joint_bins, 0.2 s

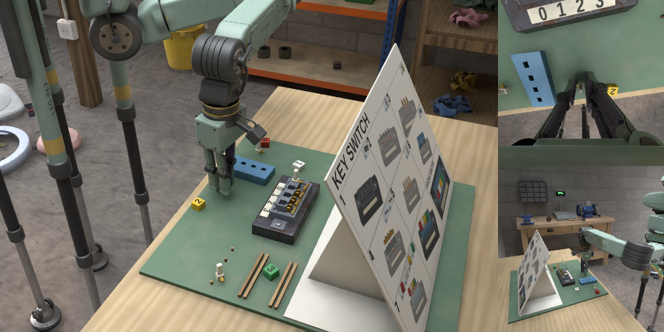R joints -32 104 85 123 76 87 -80, 570 -205 40, 0 0 -100, -19 -98 0, 16. Torso joints 590. Base. Camera 917 -904 642, -31 74 -59, 92 39 -1

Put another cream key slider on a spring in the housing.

128 128 128 128 128 128 128 0 128 128 128 128
